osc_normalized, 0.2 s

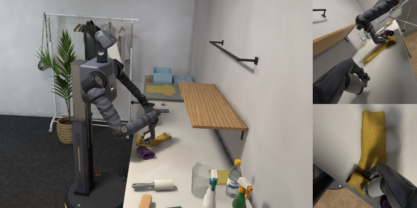R 353 -52 134, -74 -21 -64, 62 17 -77, 2, tips 16 40 123, 22 58 126, 4 58 125, -13 51 122, -27 52 110. L 350 240 156, 26 -29 -92, -63 68 -39, 0, tips 10 -43 121, 21 -48 125, 4 -52 126, -13 -51 122, -27 -53 109. Base. Camera 683 -1699 1042, -14 93 -35, 98 17 6

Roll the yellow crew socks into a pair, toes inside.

[0.009, 0.005, 0.008, 0.044, -0.109, 0.000, 1.00, -0.028, -0.178, 0.099, 0.008, 0.108, 0.049, -0.003, 0.058, 0.023, -0.001, 0.039, -0.001, 0.000, 0.026, 0.000, 0.000, 0.000, 0.000, 0.000, 0.000, 0.000, 1.00, 0.000, 0.000, 0.000, 0.000, 0.000, 0.000, 0.000, 0.000, 0.000, 0.000, 0.000, 0.000, 0.000, 0.000, 0.000, 0.000, 0.000, 0.000]
